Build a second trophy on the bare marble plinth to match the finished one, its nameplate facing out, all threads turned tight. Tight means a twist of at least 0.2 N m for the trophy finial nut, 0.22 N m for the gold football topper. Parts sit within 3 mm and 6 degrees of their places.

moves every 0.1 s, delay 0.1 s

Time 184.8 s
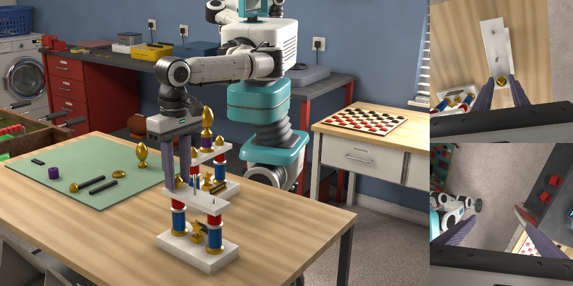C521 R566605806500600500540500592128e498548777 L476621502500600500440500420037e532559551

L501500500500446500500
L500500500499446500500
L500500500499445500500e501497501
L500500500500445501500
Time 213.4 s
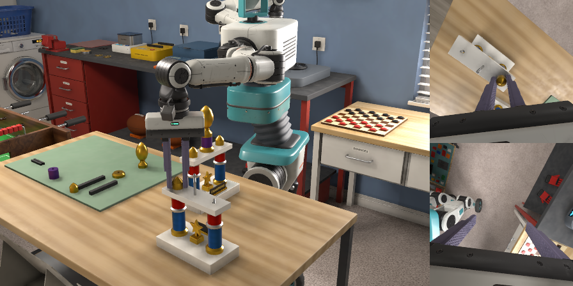C521 R566605806500600500540500592128e498548777 L476622501499600500400499493025e532561551

L501500500500500500513
hold
hold
hold
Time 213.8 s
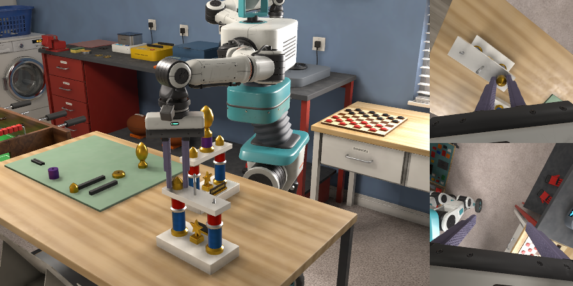C521 R566605806500600500540500592128e498548777 L476622502500600500400500494036e532561551

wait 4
L499500500
hold
hold
hold
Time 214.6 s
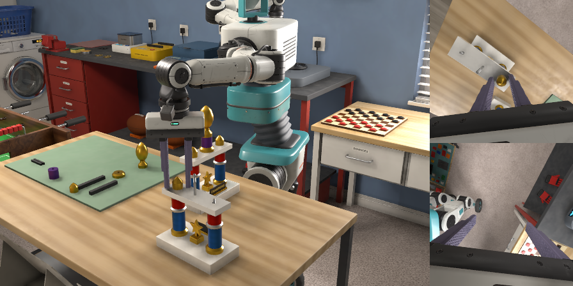C521 R566605806500600500540500592128e498548777 L476622501499600500400499494038e532561551

L500489501
L498478502500499500503
L492474507500493499500
L484478512500488500500
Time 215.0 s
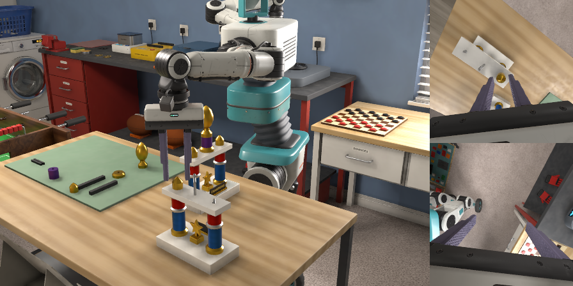C521 R566605806500600500540500592128e498548777 L475615502499600500400499492038e532559551

L479490516500484500500
L478503518501482500500
L477508518501482500500e490503497
L477508518500482500500e491506497
